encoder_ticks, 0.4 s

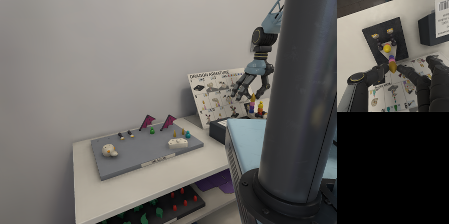R joints 21 40 30 99 -21 48 -90, 738 29 159, -2 7 -100, -30 95 7, 20, tips 0 -22 174, 30 95 177, 0 21 177, -30 95 176. Torso joints 516. Camera -233 292 409, 93 17 -34, 17 -98 -4
2287,2503,2394,3177,1814,2592,1023,20,0,-22,174,30,95,177,0,21,177,-30,95,176,516

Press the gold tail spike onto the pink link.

2292,2488,2401,3172,1822,2611,1019,34,0,-29,175,30,114,166,0,27,177,-30,115,164,516
